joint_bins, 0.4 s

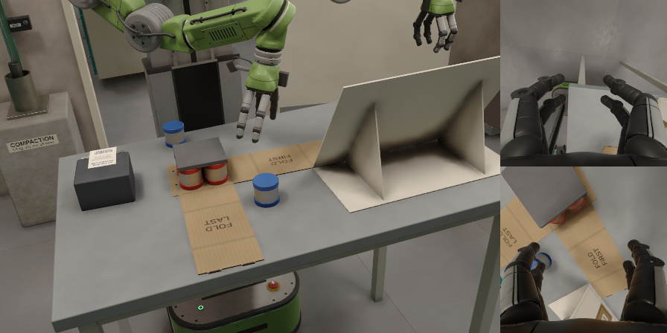R joints -51 -18 60 62 111 150 23, 322 60 113, -2 -21 -98, -81 58 -11, 126, tips 18 -74 146, 18 74 146, -18 74 146, -18 -74 147. L joints 85 5 51 48 131 133 -131, 120 676 143, 0 -1 -100, 100 7 0, 57, tips 19 36 146, 18 -36 146, -18 -37 146, -18 37 146. Torso joints 847. Base. Camera 1331 -252 635, -82 23 -52, 31 95 -8

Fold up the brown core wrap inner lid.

115 167 104 94 141 108 101 255 128 128 128 128 128 128 128 128 128 128 128 128 129 129 127 127 129 127 129 115 128 128 128 128 128 128 128 128 128 128 128 128 128 128 128 128
